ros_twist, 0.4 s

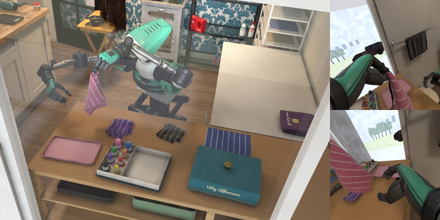R 670 -134 964, -37 76 -53, 87 49 9, 51, tips 15 14 124, 24 79 126, 6 79 125, -10 40 66, -22 39 59. L 609 46 1179, 52 -28 -81, -86 -17 -49, 0, tips 15 -39 125, 25 -47 125, 5 -50 126, -10 -43 56, -22 -42 51. Base. Camera 1556 1143 1993, -67 -46 -59, -60 79 7

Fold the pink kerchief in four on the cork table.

right_twist: {linear: {x: 0.000, y: 0.000, z: 0.000}, angular: {x: 0.00, y: 0.00, z: 0.00}}
right_gripper: {position: 0.051}
right_thumb: {thumb_x: 0.000, thumb_y: 0.000, thumb_z: 0.000}
right_index: {index_x: 0.000, index_y: 0.000, index_z: 0.000}
right_middle: {middle_x: 0.000, middle_y: 0.000, middle_z: 0.000}
right_ring: {ring_x: 0.000, ring_y: 0.000, ring_z: 0.000}
right_little: {little_x: 0.000, little_y: 0.000, little_z: 0.000}
left_twist: {linear: {x: 0.000, y: 0.000, z: 0.000}, angular: {x: 0.00, y: 0.00, z: 0.00}}
left_gripper: {position: 0.000}
left_thumb: {thumb_x: 0.000, thumb_y: 0.000, thumb_z: 0.000}
left_index: {index_x: 0.000, index_y: 0.000, index_z: 0.000}
left_middle: {middle_x: 0.000, middle_y: 0.000, middle_z: 0.000}
left_ring: {ring_x: 0.000, ring_y: 0.000, ring_z: 0.000}
left_little: {little_x: 0.000, little_y: 0.000, little_z: 0.000}
cmd_vel: {linear: {x: 0.000, y: 0.000}, angular: {z: 0.000}}
